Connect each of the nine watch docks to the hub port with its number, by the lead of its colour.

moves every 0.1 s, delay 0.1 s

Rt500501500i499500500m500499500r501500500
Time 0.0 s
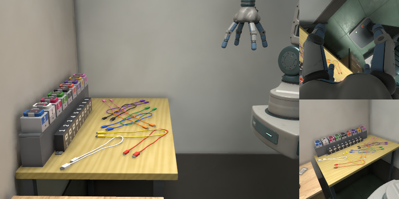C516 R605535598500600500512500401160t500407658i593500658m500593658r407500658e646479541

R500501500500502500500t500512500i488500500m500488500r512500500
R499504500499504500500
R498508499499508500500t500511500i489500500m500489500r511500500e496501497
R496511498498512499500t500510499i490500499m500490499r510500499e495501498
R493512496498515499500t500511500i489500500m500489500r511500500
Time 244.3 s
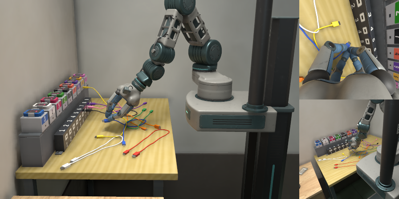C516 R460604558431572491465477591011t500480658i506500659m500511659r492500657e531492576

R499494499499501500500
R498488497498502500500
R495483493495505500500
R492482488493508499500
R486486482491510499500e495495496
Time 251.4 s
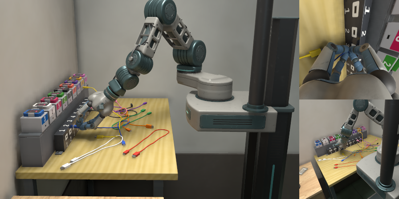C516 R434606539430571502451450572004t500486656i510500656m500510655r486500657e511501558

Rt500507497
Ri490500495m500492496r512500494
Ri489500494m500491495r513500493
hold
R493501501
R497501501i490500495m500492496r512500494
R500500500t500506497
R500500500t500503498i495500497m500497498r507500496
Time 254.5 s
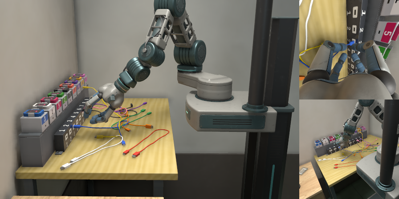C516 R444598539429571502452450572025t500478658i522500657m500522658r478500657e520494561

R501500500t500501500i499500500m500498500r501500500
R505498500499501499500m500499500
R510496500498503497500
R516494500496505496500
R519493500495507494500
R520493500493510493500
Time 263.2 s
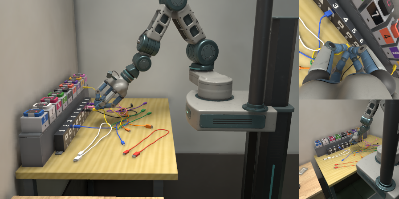C516 R444599577429569487487506599010t500480658i508500657m500510658r492500657e523489593

R485515518e482515516
R487514511498500500500
R490510505
R494506502
R497502500
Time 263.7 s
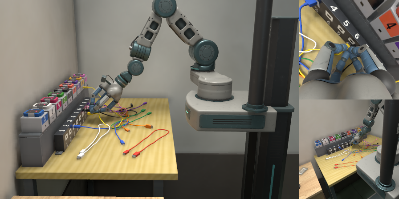C516 R438605582429569484487509599010t500480658i508500657m500510658r492500657e516495597

hold
hold
hold
R497500500
R494501500499500499500
R494501500
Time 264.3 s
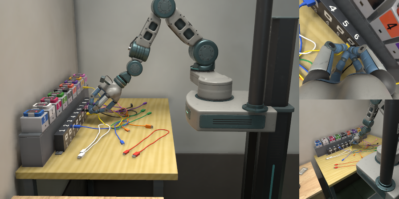C516 R437605582429569484488510599010t500480658i508500657m500510658r492500657e515496598

R496500500
R497500500
R497500500
R496500500
R496500500
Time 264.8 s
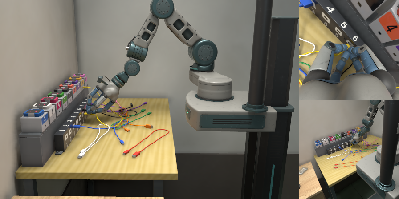C516 R435605582430569484487510599010t500480658i508500657m500510658r492500657e514496598

hold
hold
R496499500
R495500500
R495500501
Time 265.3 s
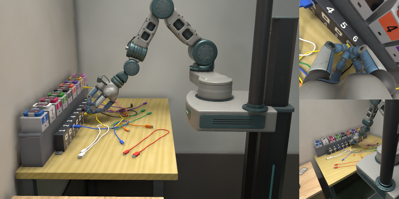C516 R435605582430570484487511599010t500480658i508500657m500510658r492500657e513496598

R495500501
R495499501
hold
hold
hold
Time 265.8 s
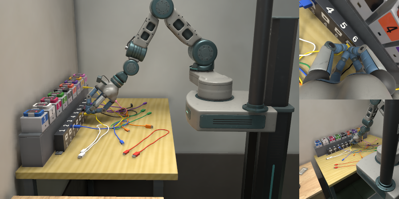C516 R434605582430570483487511599010t500480658i508500657m500510658r492500657e513496598

R498500500t500523487i471500478m500468476r528500479
R500500500500500500500t500513493i487500490m500484488r513500490
R500500500502499500500t500502498i507500498m500505497r494500499
R501500499504498500500t500498499i514500500m500512499r487500501
R502499498508495500500i513500501r486500502
R503499497512493501500t500497500
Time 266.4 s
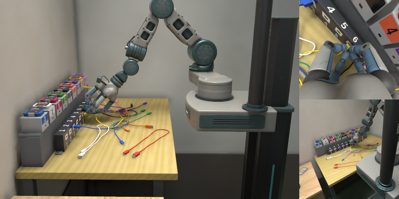C516 R435605582431570485483505598020t500479657i518500656m500518657r482500657e514496597

R502498496514492501500r495500501
R502499495515491501500t500499500r499500500
R502500495515491501500
R501501496514492501500t500501500
R500501496514492501500
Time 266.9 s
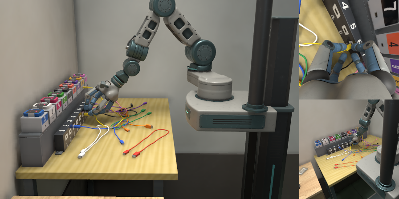C516 R436605580431572492468479592025t500477657i522500657m500522657r478500658e514494591

R500502497514492501500
R500503497514491501500
R500503497514491501500
R500502497515492501500
R500502498514493501500
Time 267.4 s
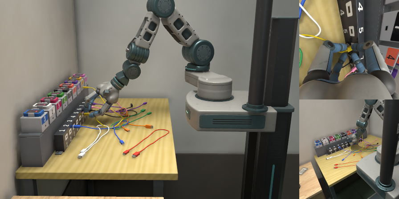C516 R436606578430571500455456578025t500478657i522500657m500522657r478500658e512495584

R500501498508495500500
R500500500503498500500
Re504501501
hold
hold
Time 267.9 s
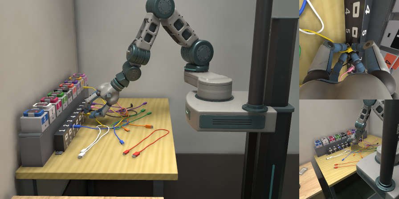C516 R436606578429571502452450572025t500478657i522500657m500522657r478500658e512496583

R500500499500502500500t500504500i495500500m500496500r505500500
R501501499500503500500
R501500499t500504500m500496500r505500500
Rt500505500i495500500m500495500r505500500
Ri496500500r505500500
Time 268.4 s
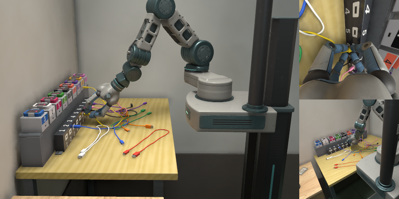C516 R436606578429571504454450573016t500483657i517500657m500518657r483500658e512496582

Rt500502499i497500498m500497498r504500498
R498500501500498500500t500508496i487500494m500488494r513500493
R496499502500497500500t500512494i483500491m500483491r519500490
R495499502t500510495i487500493m500487493r516500492
R494499501500499500500t500511495i485500492m500486493r518500491
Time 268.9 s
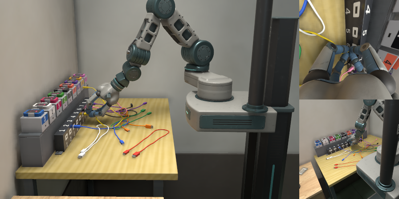C516 R436606578430571502452450572004t500487656i511500655m500510655r487500657e512496583

R493500501t500511494i484500491m500486492r519500489
R491500501t500512494i483500490m500484491r520500488
R491501501500500501500i484500491m500485492r519500489
R490502501t500511494i485500491m500486492
Rm500487492r518500490
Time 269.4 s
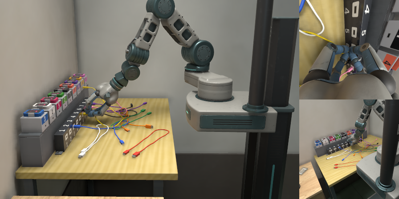C516 R435606578430571502451450571004t500487656i510500655m500510655r487500657e511496584

Rt500510495i486500492
Rm500488493r517500490
hold
R494501501
R497500500
R500500500i487500493r517500491
R501500500t500505497i493500496m500494496r511500494
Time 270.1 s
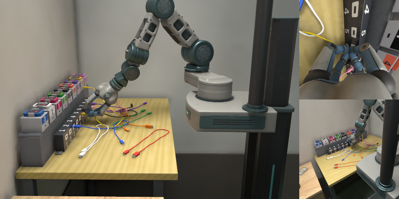C516 R435606578429571502451450572004t500487656i510500655m500510655r487500657e511496583

Rt500497500i504500500m500504500r499500498
Rt500492501i511500502m500512502r491500500
Rt500491501i512500502m500512503r490500501
Rt500492501i509500502r491500501
Rt500497501m500504501r496500501
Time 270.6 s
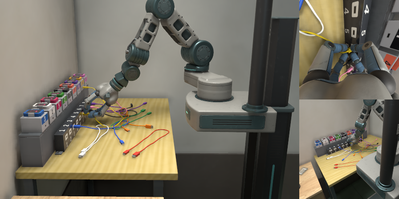C516 R435606578429571502452450572024t500478657i521500657m500521657r478500657e511496583

hold
Rr501500500
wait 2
R501500500
R501499500
R503497500
R506495500
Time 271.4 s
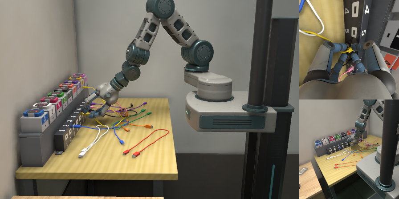C516 R435606578429571502452450572026t500477658i522500657m500522657r478500657e512495583

R510492499
R513489499
R516488499
R516488500
R513489500
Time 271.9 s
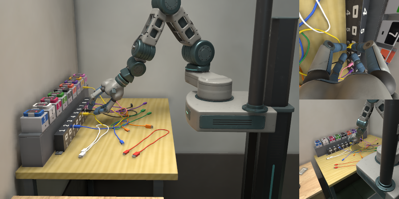C516 R442600578429571502452450572026t500477658i522500657m500522657r478500657e520490585

R510492500
hold
R502499499
hold
hold
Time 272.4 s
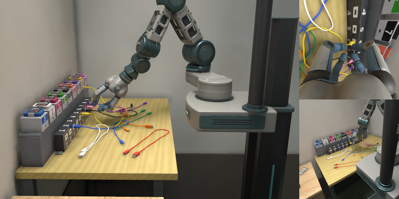C516 R445598578429571502452450572026t500477658i522500657m500522657r478500657e523489585

R504497498499498499500t500501500
R509494494498495498500t500505498i493500498m500494498r506500498
R511491485497492497500t500503499i497500500m500497500r503500500
R510490474496489496500t500506498i492500497m500492497r508500497
R505490462495486494500t500500501i501500501m500500501r500500501
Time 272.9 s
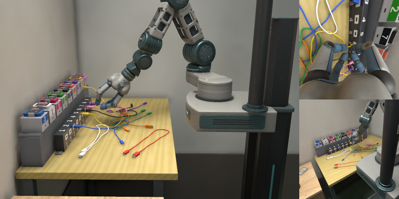C516 R449595571433573491442455568018t500481656i518500657m500518656r482500656e528485588

R501491454494484492500t500503499i494500498m500495498r505500498
R496493449495483492500t500498501i503500502m500503502r497500502
R493494448496483492500
R492497448496483491500
R491499449496483491500
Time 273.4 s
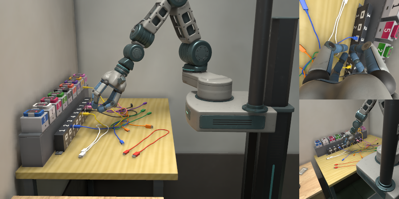C516 R449592545450581468419470550019t500481657i518500657m500519657r481500657e523485587

R490501450497483491500i501500500
R489504452498483491500t500498500i503500500m500502500r498500500
R490508458499484492500
R491511465500486492500i502500500m500502500r498500500
R494512476500489494500e474517488
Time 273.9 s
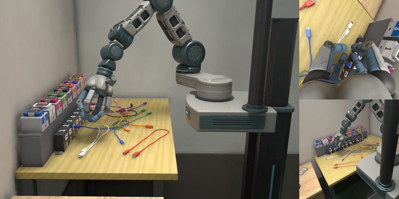C516 R445595521475586455404485524023t500479657i521500658m500521658r479500657e506491578

R495513485500491495500e479517493
R498511493500494497500
R499509497500496498500
R500505499
hold
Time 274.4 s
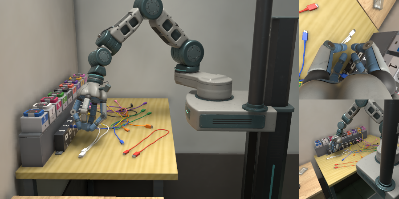C516 R444600516485587453401490514023t500479657i521500658m500521658r479500658e499497575

hold
hold
R498502496498500501500
R497505492495499502500
R496510488491499503500
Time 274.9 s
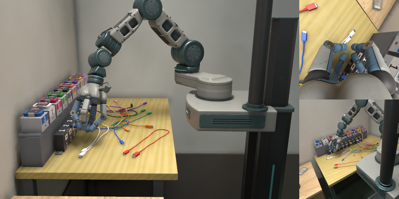C516 R443601515484585450401490513023t500479657i521500658m500521658r479500658e498498575

R495515486488499504500
R496516488487499505500
R497516490488498504500
R498515493491499503500
R497515495494499502500
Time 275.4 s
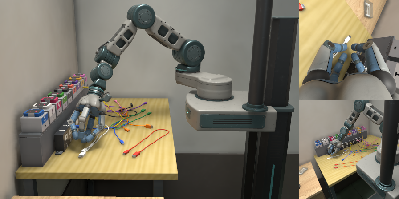C516 R441609508481573434402486514023t500479657i521500658m500521658r478500658e491507576

R499512497
R499509498499500500500
R500506499
R500504500
hold
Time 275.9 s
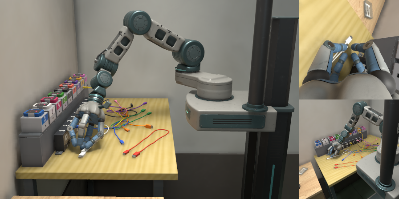C516 R441613507481571432402486514023t500479657i521500658m500521658r480500657e488511575

hold
Rr497500501
hold
Rt500504500i495500500m500495500r502500501
R501502499
R501503499t500504500i495500500m500495500r503500501
R500503499t500504500i495500500m500494500r503500501
R500503500t500502500i495500500m500495500r503500501
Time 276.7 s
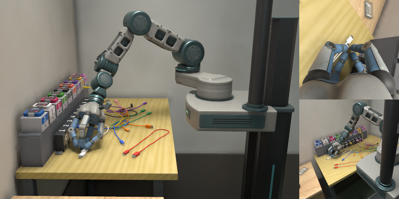C516 R441614507481571432402486514015t500483657i517500658m500517658r485500656e488512575

R500503500t500499500i495500500m500494500r503500501
R500504500i495500500m500494500r504500501
Ri494500500m500494500r505500500
Ri494500500m500494499r505500500
R500503499i494500499r507500499
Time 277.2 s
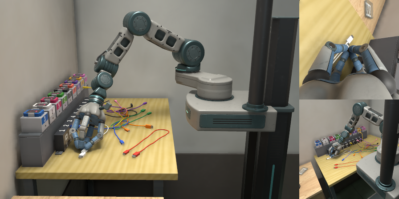C516 R441614507480571432402486514010t500482657i511500659m500511659r488500658e488512575

R500501499t500504498i491500495m500490494r509500495
R501497499t500513493i478500485m500477485r521500486
R501492499t500521488i467500475m500466475r532500476
R499486498i469500476
R499484497t500515492i478500484m500474483r522500485
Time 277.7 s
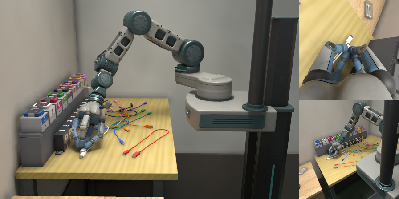C516 R441612507481571432402486514008t500483657i508500657m500510658r491500657e489510575

R498483495t500510495i485500490m500481489r515500491
R499485495
R498488496
R499493497
R499496498
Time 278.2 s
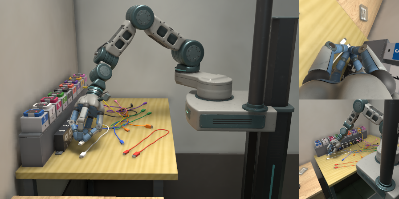C516 R441604505481571432402486514008t500483657i509500657m500510658r491500657e491505575

R500499499
hold
hold
R501499500500498500500
R502498499500495500500
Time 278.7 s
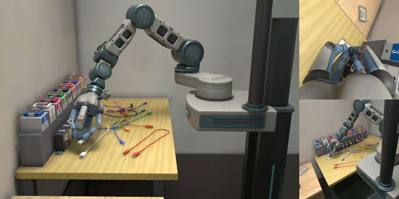C516 R441604505481571432402486513008t500483657i509500657m500510658r491500657e491505575

R506498499500492500500
R512498498500489500500
R517499498500486500500
R521500497500484500500
R523503496500483500500
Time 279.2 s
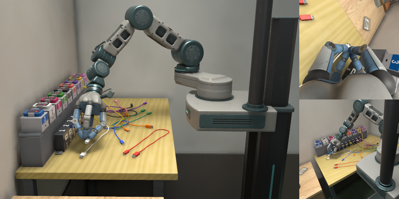C516 R448603504496571430401486491008t500483657i509500657m500510658r491500657e490507576

R524506496500483500500
R523510497500485500500
R520514498499488500500e496514499
R515516498500493499500
R509515499500497499500
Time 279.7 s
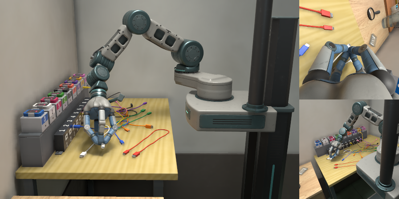C516 R459609502512571431406486469008t500483657i508500657m500510658r491500657e487512575

R504511499
R502508500
hold
R500501500
hold
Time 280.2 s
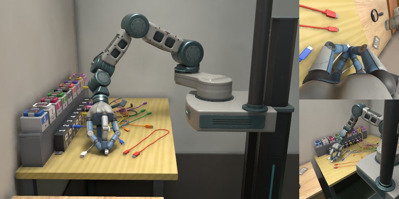C516 R461613502513571431406486468008t500483657i508500657m500510658r491500657e486514574

hold
Rt500509496i486500492m500484490r513500492
Rt500504498i497500496m500494495r503500496
Rt500498500i509500499m500507498r492500499
Rt500496500i513500500m500511499r488500500
Rt500495501i511500501r490500501
hold
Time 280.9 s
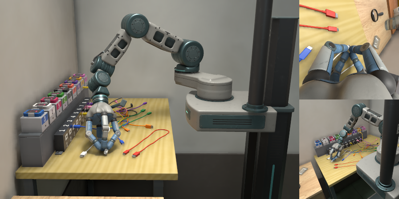C516 R461612502513571431406486468017t500481657i517500656m500517657r483500656e486514574

Rr496500502
Rr498500501
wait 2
R500499500
R500498500r499500500
R500496500
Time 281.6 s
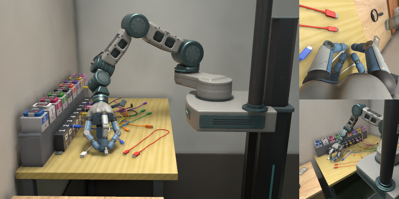C516 R460612502513571431406486468024t500478657i521500657m500522657r479500658e486514574

R500493501
R500487502
R500480505
R500477506
R499480507
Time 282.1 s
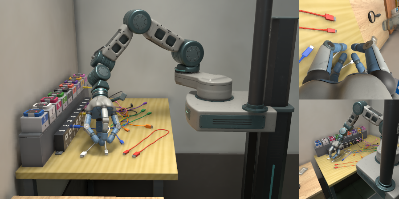C516 R460604504513571431406486468024t500478657i521500657m500522657r478500658e489509576

R499486506500500500500
R499491504
R500495503
hold
hold
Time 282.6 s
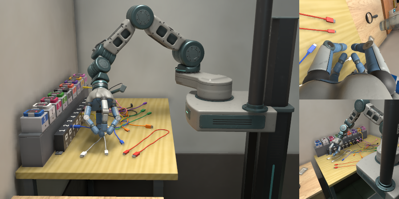C516 R460600506513571431406486468024t500478657i521500657m500522657r478500658e491506578

hold
R500497499501502501500t500498500i502500500m500502500r498500500
R499495499502504501500
R495493500504507501500
R490493501506509502500
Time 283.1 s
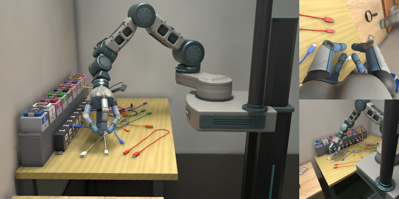C516 R459598506508573432405486473028t500476657i523500657m500523657r477500658e494503578

R485493500508511503500
R482494501508513503500
R479496502509514503500
R480499503509514502500
R482501502508513502500
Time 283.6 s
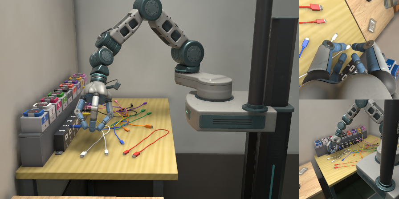C516 R449596507490582444402484493028t500476657i523500657m500523657r476500658e499497574

R484503502507512502500
R488506501506510502500
R492507501505507502500
R496507501504505501500
R498505501
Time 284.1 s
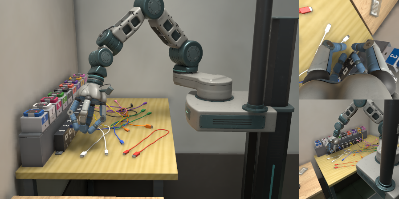C516 R443599508480587455402481507028t500476657i523500657m500523657r476500658e500496570

R500503500501502500500
R500501500
hold
hold
R499502496498499501500
